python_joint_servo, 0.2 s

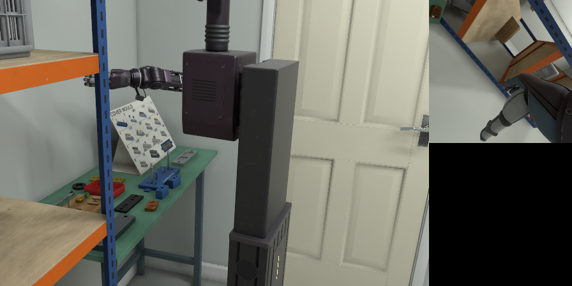R joints 53 60 -57 130 20 -14 -42, 509 -67 453, 96 25 10, -24 97 -7, 81, tips 13 -10 103, 18 89 104, 3 90 105, -11 90 102, -24 88 86. Torso joints 797. Base. Camera -370 1015 663, 36 -88 -30, -92 -39 4
arm.servo_j([0.928, 1.052, -1.003, 2.261, 0.356, -0.247, -0.738])
arm.gripper.move(0.081)
arm.move_thumb(0.013, -0.010, 0.103)
arm.move_index(0.018, 0.089, 0.104)
arm.move_middle(0.003, 0.090, 0.105)
arm.move_ring(-0.011, 0.090, 0.102)
arm.move_little(-0.024, 0.088, 0.086)
torso.move(0.797)
base.move(0.000, 0.000, 0.000)

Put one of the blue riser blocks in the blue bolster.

arm.servo_j([0.749, 1.119, -0.959, 2.290, 0.508, -0.448, -0.385])
torso.move(0.798)
